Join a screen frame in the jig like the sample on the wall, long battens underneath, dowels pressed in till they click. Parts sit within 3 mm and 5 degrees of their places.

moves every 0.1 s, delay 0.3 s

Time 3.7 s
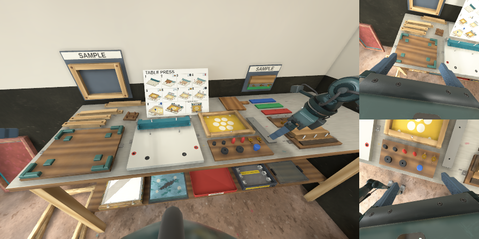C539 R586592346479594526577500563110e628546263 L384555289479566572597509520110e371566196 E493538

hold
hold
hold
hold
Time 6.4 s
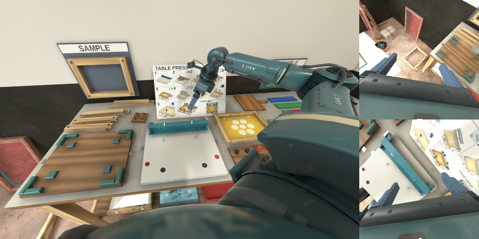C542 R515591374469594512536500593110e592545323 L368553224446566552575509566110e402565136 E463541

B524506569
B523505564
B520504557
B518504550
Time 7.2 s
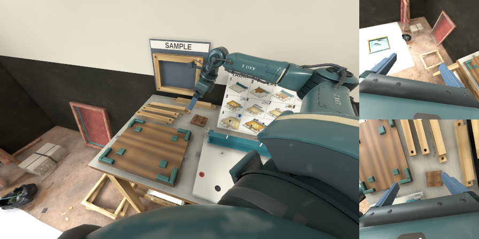C542 R515591374469594512536500593110e592545323 L368553224446566552575509566110e403565136 E463541

hold
hold
hold
hold
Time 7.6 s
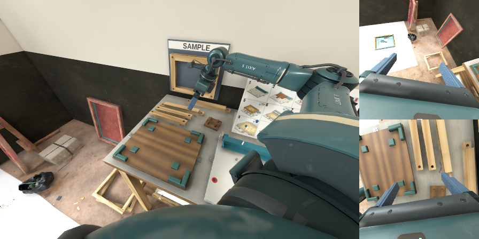C542 R515591374469594512536500593110e592545323 L368553224446566552575509566110e403565136 E463541

hold
R503502509500500500460
R506505520500500500460
R510508532500500500460
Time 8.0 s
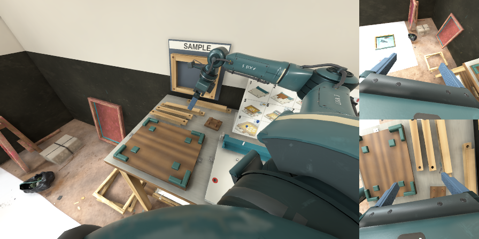C542 R515591374469594512536500593110e592545323 L368553224446566552574509566110e402565137 E463541

R512510539
R513511543
R513510543501501500460
R512509537501501499460
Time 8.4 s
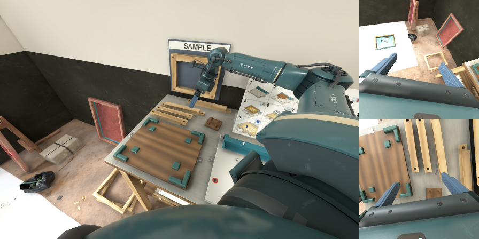C542 R516592380469594512536500593110e590545325 L368553224446566552575509566110e402565137 E463541

R509507530501501499465
R506505521
R504503514
R503501507
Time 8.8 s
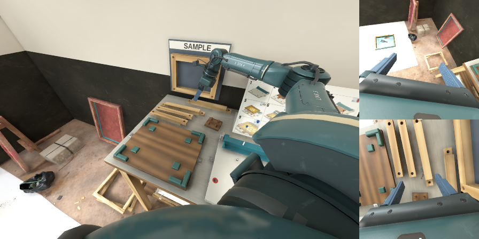C542 R522597399469594512536501593075e582546330 L368553224446566552575509566110e402565136 E463541

hold
hold
hold
hold
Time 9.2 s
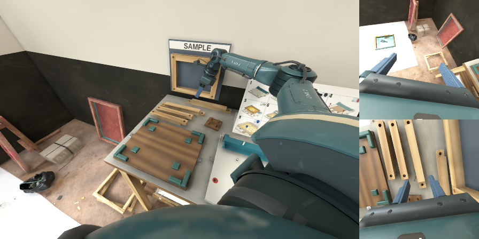C542 R524599405469594512537500593049e578546333 L368553224446566552574509566110e402565136 E463541

R490508503
R479517507
R468526511500499500500
R462531514
R460535514
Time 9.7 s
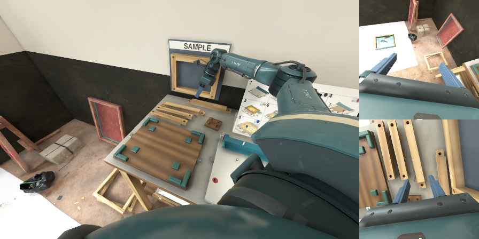C542 R523600406469594513537500593049e576546334 L368553224446566552574509566110e402565137 E463541

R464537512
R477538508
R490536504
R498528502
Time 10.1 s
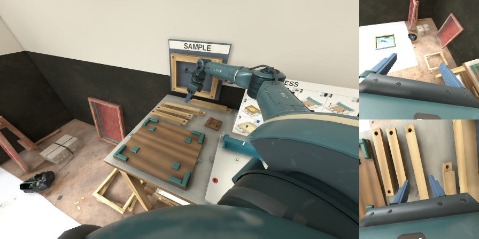C542 R508612411469594512536500593049e561551339 L368553224446566552574509566110e402565137 E463541

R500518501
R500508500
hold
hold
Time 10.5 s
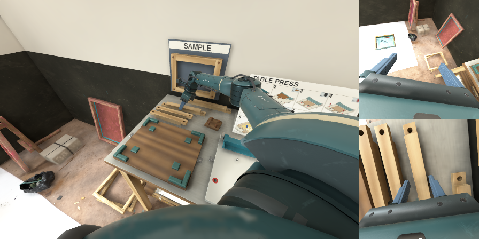C542 R502627413469594512536500593049e551558340 L368553224446566552574509566110e402565136 E463541

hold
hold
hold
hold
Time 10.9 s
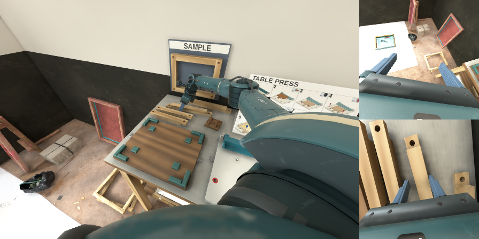C542 R502629413469594512536500593049e550559340 L368553224446566552575509566110e402565137 E463541

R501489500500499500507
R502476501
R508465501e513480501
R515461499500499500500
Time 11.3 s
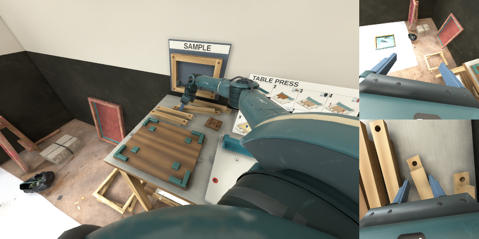C542 R502629413469594512536500593049e550559340 L368553224446566552574509566110e402565137 E463541

R529467495500497500500
R541477491499496500500
R548483489499495500500
R549485488500495501500
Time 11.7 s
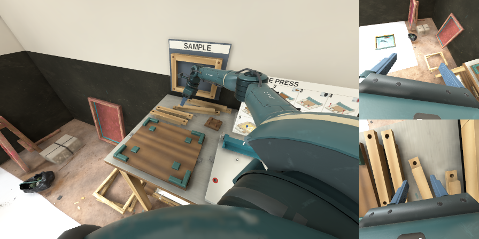C542 R505616413469594512535500594056e556552340 L368553224446566552575509566110e402565137 E463541

R549485488500495500500
R549485489500495500500
R542487490499495500500
R536490491499496500500
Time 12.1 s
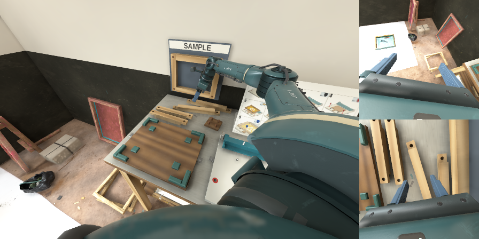C542 R524607409468594510528500596056e572549336 L368553224446566552575509566110e402565137 E463541

R526493494500497500500
R517495496
R507498498
hold
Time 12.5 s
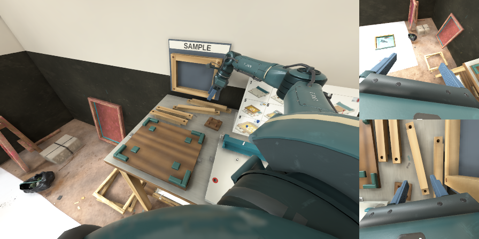C542 R542602405467594507522500598056e583547330 L368553224446566552575509566110e402565137 E463541

hold
hold
R500500500
hold
hold
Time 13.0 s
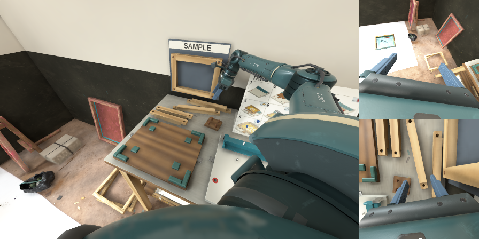C542 R546600404467594507521500598056e586547328 L368553224446566552574509566110e402565137 E463541

R490507503
R479515506
R467523508
R461528510
R460533510
R464536510500500499500
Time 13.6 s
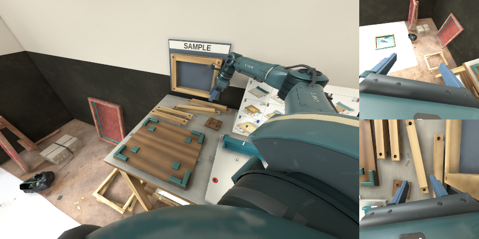C542 R541604405467594507521500598056e583548330 L368553224446566552574509566110e402565137 E463541

R477536507
R491534503
R499526500
R500517500
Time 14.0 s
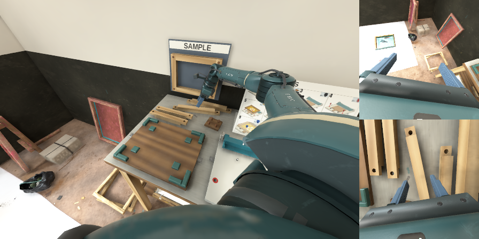C542 R525619409468594506520500598056e571553336 L368553224446566552574509566110e402565137 E463541

R500508500
R500503500
hold
hold
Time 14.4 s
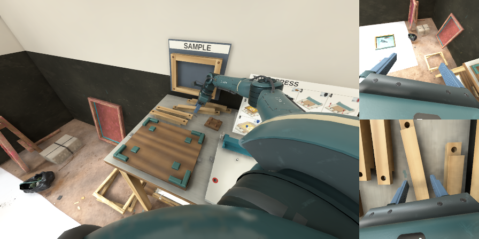C542 R524629409468594507521500598056e566557337 L368553224446566552575509566110e402565137 E463541

R500500500500500500460
R500500500500500500460
R500500500500500500460
R500500500500500500460
R500500500500500500467
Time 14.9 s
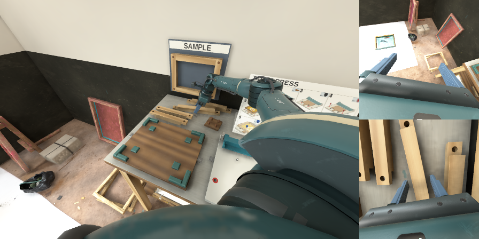C542 R524629409468594507521500598051e566558337 L368553224446566552574509566110e402565137 E463541

hold
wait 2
R500487500
R500473500
R499458499e510480499
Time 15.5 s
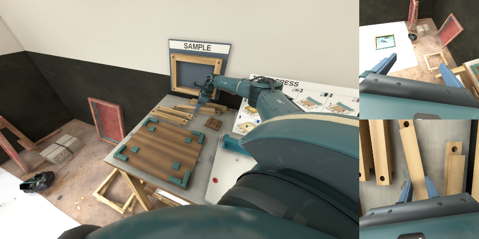C542 R524629409467594507521500598031e566558337 L368553224446566552574509566110e402565137 E463541

R497451495e512477498
R489455486
R480466476499501501500
R472481467499503501500
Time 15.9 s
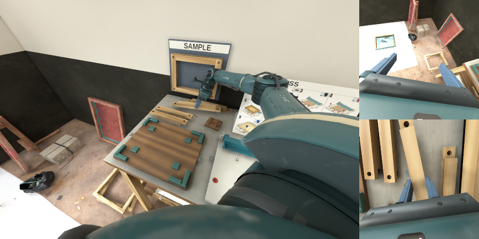C542 R524619409468594507521500598031e568553337 L368553224446566552574509566110e402565137 E463541

R467492461500503500500
R465499458500503500500
R464500457499503501500
R463500457499503501500
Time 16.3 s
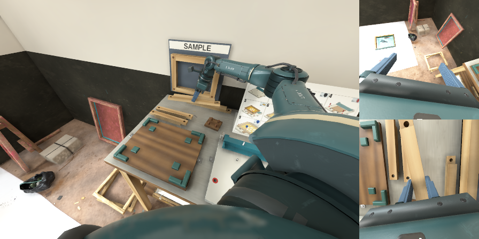C542 R516605400467594507523500597031e576548334 L368554224446566552574509566110e403565136 E463541

R464500457499502500500
R464500458500502500500e493497504
R464500458500503500500e489496507
R464500458499503501500e486497507
